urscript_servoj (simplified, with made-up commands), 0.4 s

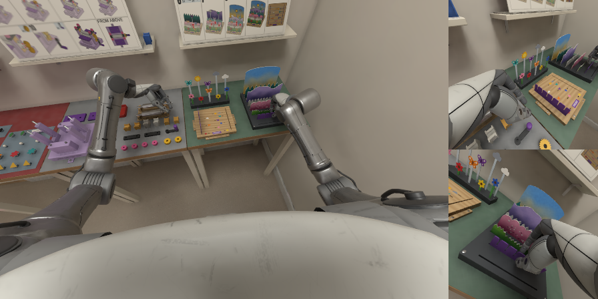R joints 14 28 -12 113 18 -75 20, 637 -310 58, 14 1 -99, 99 10 14, 3, tips 16 36 134, 17 65 135, 7 47 80, -11 43 71. L joints 30 27 -6 106 58 -90 26, 641 187 138, -25 -47 -85, -94 33 9, 3, tips 16 -36 135, 17 -64 135, 7 -47 81, -11 -44 72. Torso joints 758. Base. Camera 122 -7 620, 50 -5 -86, -11 -99 0
right: servoj([0.2504, 0.4863, -0.2116, 1.9689, 0.3142, -1.3048, 0.3566])
right: rq_move(246)
right: set_thumb([0.016, 0.036, 0.134])
right: set_index([0.017, 0.065, 0.135])
right: set_middle([0.007, 0.047, 0.080])
right: set_ring([-0.011, 0.043, 0.071])
left: servoj([0.5192, 0.4674, -0.1085, 1.8515, 1.0149, -1.5656, 0.4542])
left: rq_move(247)
left: set_thumb([0.016, -0.036, 0.135])
left: set_index([0.017, -0.064, 0.135])
left: set_middle([0.007, -0.047, 0.081])
left: set_ring([-0.011, -0.044, 0.072])
set_torso([0.758])
set_base([0.000, 0.000, 0.0000])

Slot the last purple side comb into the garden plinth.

right: servoj([0.2487, 0.4858, -0.2118, 1.9676, 0.3127, -1.3018, 0.3559])
right: rq_move(254)
right: set_thumb([0.017, 0.041, 0.134])
right: set_index([0.017, 0.061, 0.135])
right: set_ring([-0.011, 0.044, 0.071])
left: rq_move(246)
left: set_index([0.017, -0.065, 0.136])
set_base([0.000, 0.000, -0.0002])
